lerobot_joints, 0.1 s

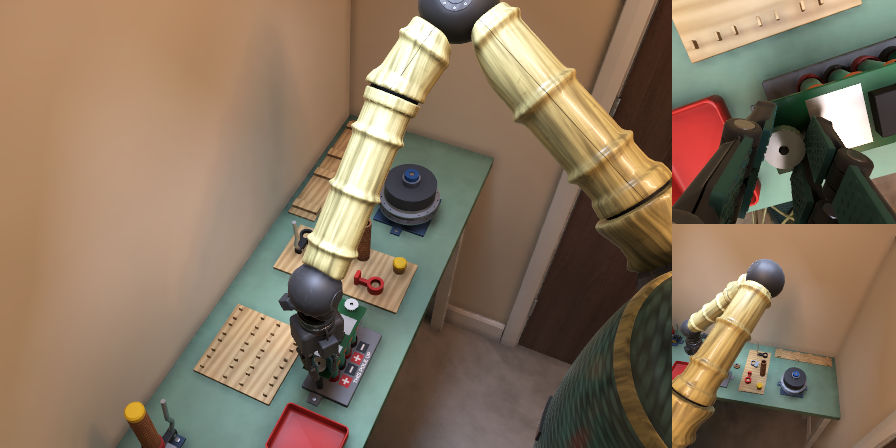R joints 121 19 39 122 -79 -43 -63, 580 -45 114, 0 1 -100, -55 -83 0, 23. Torso joints 731. Base. Camera 280 463 1195, 30 -58 -76, -89 -45 0
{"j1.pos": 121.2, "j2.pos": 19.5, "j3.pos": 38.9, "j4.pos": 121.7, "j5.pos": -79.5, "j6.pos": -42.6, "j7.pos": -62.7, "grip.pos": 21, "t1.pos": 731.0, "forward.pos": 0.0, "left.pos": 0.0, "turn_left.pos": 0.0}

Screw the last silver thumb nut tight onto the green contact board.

{"j1.pos": 122.5, "j2.pos": 17.7, "j3.pos": 37.0, "j4.pos": 121.5, "j5.pos": -77.3, "j6.pos": -40.5, "j7.pos": -38.6, "grip.pos": 12, "t1.pos": 730.1, "forward.pos": 0.0, "left.pos": 0.0, "turn_left.pos": 0.0}
